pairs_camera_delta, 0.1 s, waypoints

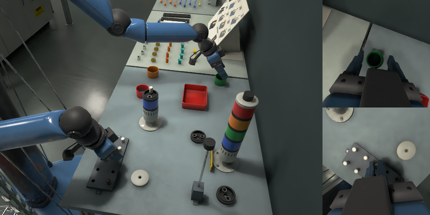R -145 152 758, 27 52 81, 61 56 -56, 11. L 278 -164 1075, 57 60 57, 0 69 -73, 68. Base. Camera 1503, 2 -72 -69

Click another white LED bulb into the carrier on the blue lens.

R: position x=+28 y=-72 z=-8 rotation rx=+0.3 ry=+0.0 rz=-0.3 grip=-11 | L: position x=+0 y=+0 z=+0 rotation rx=+0.2 ry=-0.7 rz=-0.4 | base forward=+0 left=-1 turn_left=+0.0
